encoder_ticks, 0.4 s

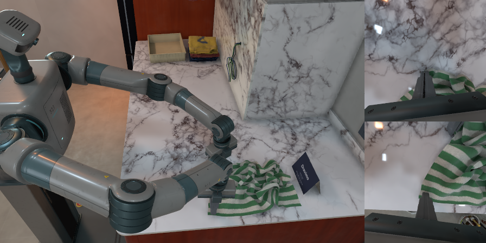R joints 97 34 -118 83 100 -67 -41, 689 -259 14, 0 0 -100, 100 -7 0, 0. L joints 80 -5 -85 46 74 -87 -9, 748 -58 14, 6 4 -100, 87 49 8, 2. Torso joints 735. Base. Camera 548 -807 959, 3 75 -66, 100 -5 -1
3155,2437,704,2988,3180,1287,1580,0,2957,1996,1082,2576,2891,1063,1941,2,735,0,0,2048

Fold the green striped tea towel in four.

3159,2438,707,2990,3183,1282,1579,3,2957,1997,1082,2577,2891,1063,1941,3,735,0,0,2048
